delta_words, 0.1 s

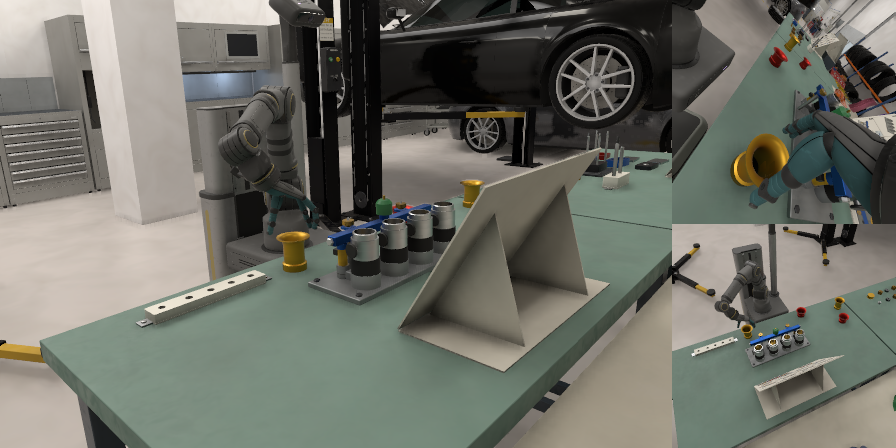R -110 322 1111, 0 100 0, 90 0 43, 81, tips 13 -11 103, 18 86 105, 3 89 105. Base. Camera 419, -1 28 96, 100 4 0

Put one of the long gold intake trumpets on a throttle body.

R down 18t500500500i500504499m500500500 B500500500
